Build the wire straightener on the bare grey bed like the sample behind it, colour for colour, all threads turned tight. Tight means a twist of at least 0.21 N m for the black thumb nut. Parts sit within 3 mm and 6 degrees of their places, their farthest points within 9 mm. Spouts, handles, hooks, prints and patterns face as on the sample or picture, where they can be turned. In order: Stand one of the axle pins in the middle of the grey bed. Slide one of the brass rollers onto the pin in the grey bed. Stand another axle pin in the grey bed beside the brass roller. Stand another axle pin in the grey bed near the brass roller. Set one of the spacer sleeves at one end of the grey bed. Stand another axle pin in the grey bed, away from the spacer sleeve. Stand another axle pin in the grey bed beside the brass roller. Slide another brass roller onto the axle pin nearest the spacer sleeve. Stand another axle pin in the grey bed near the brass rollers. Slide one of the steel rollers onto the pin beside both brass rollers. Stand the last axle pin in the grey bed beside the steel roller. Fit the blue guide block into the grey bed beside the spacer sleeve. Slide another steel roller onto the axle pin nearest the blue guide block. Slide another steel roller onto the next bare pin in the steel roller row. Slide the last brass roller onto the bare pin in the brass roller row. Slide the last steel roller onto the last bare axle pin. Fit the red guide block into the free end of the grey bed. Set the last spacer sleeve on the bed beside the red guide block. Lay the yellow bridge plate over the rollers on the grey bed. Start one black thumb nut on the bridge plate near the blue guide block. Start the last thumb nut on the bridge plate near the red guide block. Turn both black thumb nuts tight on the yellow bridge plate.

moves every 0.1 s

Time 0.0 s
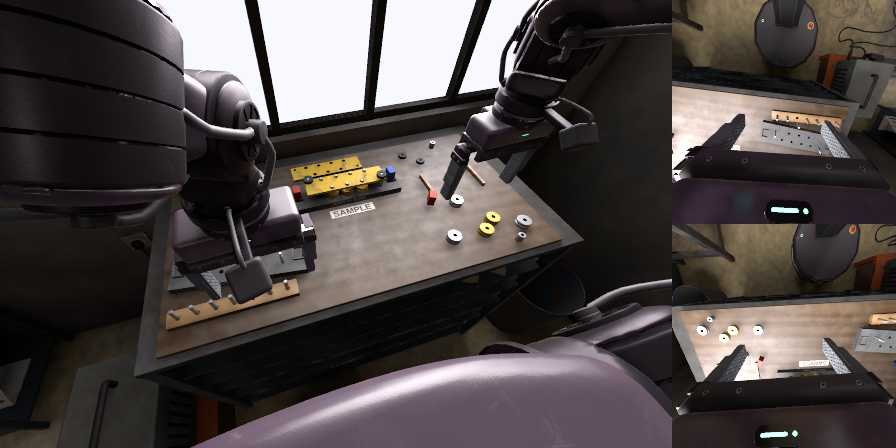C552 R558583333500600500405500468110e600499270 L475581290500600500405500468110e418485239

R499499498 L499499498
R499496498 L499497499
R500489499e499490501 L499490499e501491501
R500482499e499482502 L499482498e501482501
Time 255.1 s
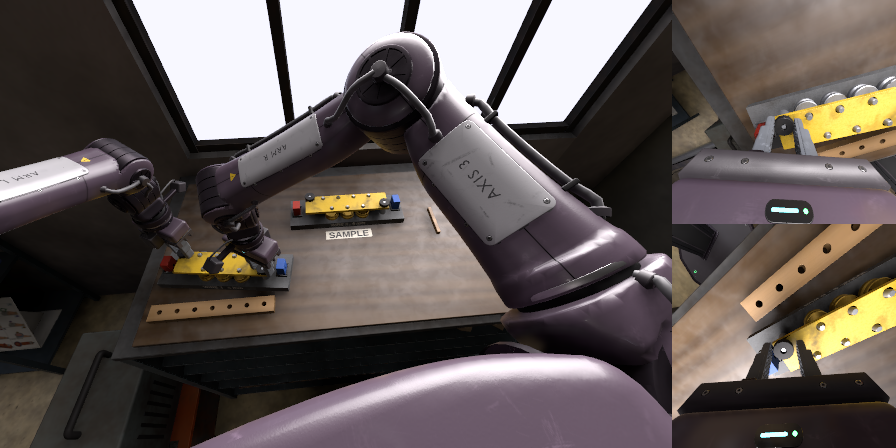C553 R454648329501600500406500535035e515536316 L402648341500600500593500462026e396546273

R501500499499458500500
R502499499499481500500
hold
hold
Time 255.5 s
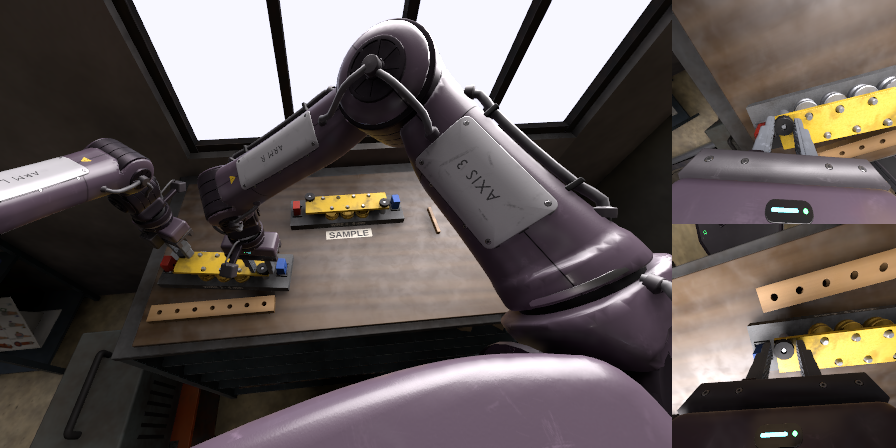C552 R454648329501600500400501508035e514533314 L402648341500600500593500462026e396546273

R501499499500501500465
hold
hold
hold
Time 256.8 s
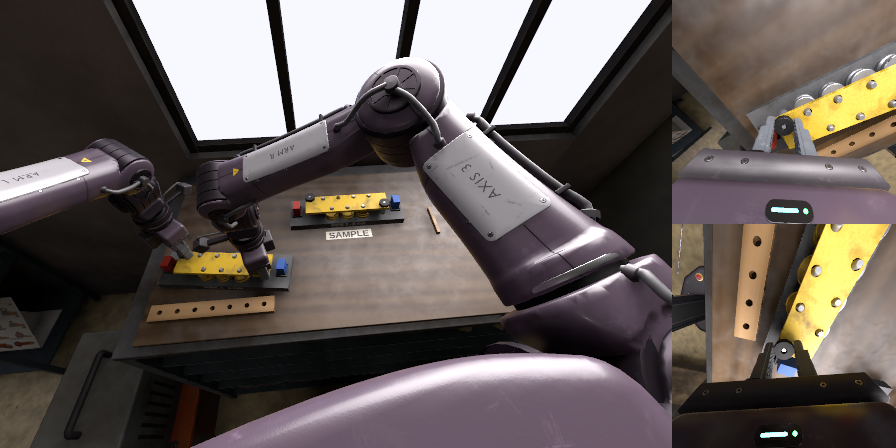C553 R454649328501600500468500595028e519542319 L402649340500600500583500444026e396546273

R501500499500553500500 L501498499500509500500
R501500499500553501500 L501498499500509500500
R501500499501553501500 L501498499500509500500
R501500499501554500500 L501498499500510500500
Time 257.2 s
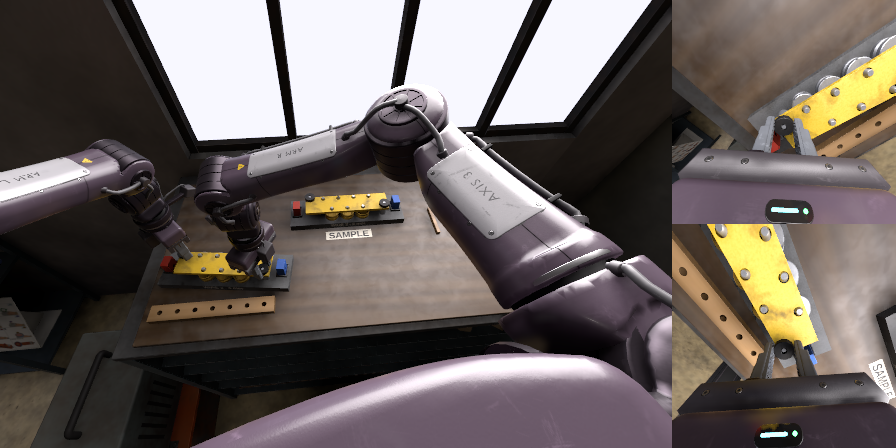C553 R454649329500600500548500588028e521550321 L402649340500600500575500433026e396546273

R501500499500554500500e500509500 L501498499500510500500
R501500499500553500500e498504500 L500498499500509500500
R501500499501553500500e498502499 L500498499500509500500e501506502
R501500499501554500500e497502500 L500498499500510500500
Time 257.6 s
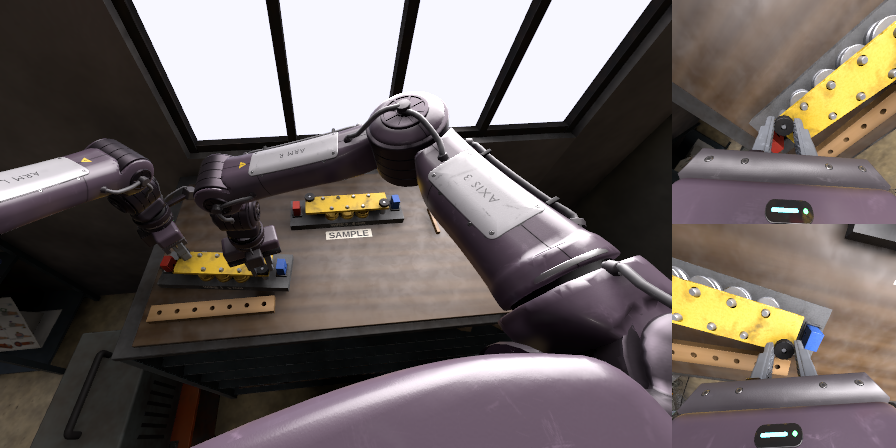C553 R454649329500600500597500524028e522552321 L402649340500600500565500424026e396546273

R501500499500553500500e497500500 L500499499500510500500
R501500499500553500500e497500499 L500499499500510500500
R501500499500553500500e497500500 L500499499500510500500
R501500499500554500500e498503500 L500499499500511501500
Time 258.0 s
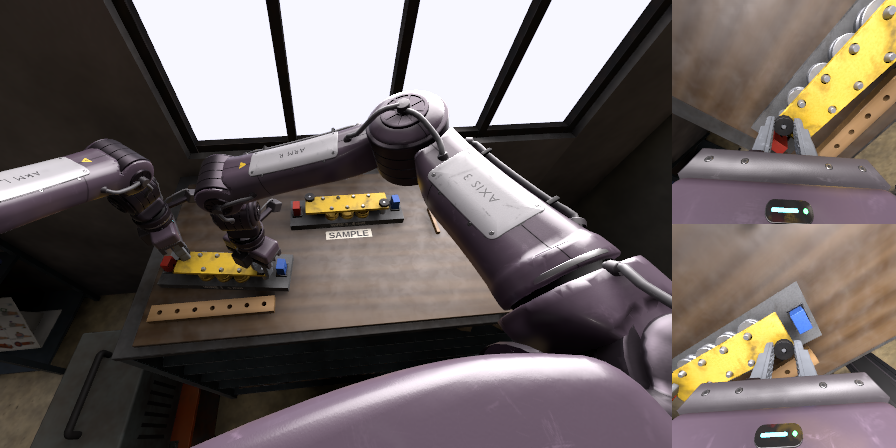C552 R454649329500600500584500446028e522551321 L402649341500600500554499416026e396546273

R501500499500554500500e498502500 L500499499500511501500
R501500499500553500500e498503499 L500499499501510500500e503502502
R501500499500553500500e497502499 L501499499501511500500e502506501
R501500499501554500500e497499499 L500499499500511500500
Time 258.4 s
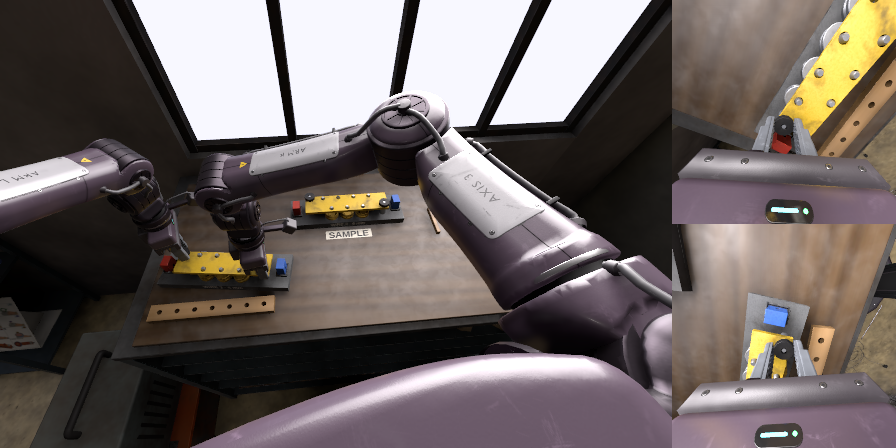C552 R454649329500600500517500401028e522552321 L402649341500600500541500409026e396546273

R501500499501553500500e497502499 L500499499500511500500e502504502
R501500499500553500500e498502499 L501499500500511501500
R501500499500553500500e498502499 L501499500500511501500
R501500499500553500500e498503500 L501499500501511500500
